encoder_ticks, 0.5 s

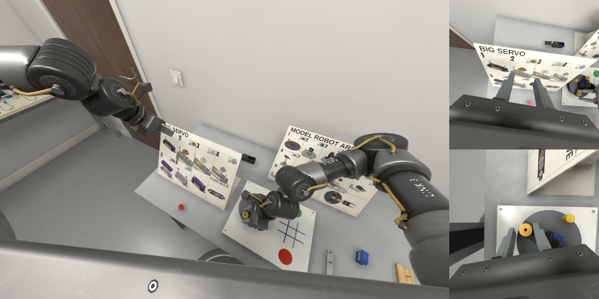R joints 74 23 -114 131 -48 -40 -81, 317 -64 93, 9 40 -91, 99 -16 3, 36. L joints 116 53 -106 130 -63 -7 -42, 507 255 356, 43 -25 -87, -50 -87 0, 40. Torso joints 835. Base. Head 5 50. Camera 126 6 726, 64 6 -77, 9 -100 0
2886,2314,747,3535,1497,1592,1131,36,3366,2648,842,3527,1326,1966,1565,40,835,0,0,2048,2106,2617

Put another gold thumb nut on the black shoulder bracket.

2979,2122,713,3465,1311,1747,1399,37,3366,2648,842,3529,1325,1966,1566,40,835,0,0,2048,2106,2617
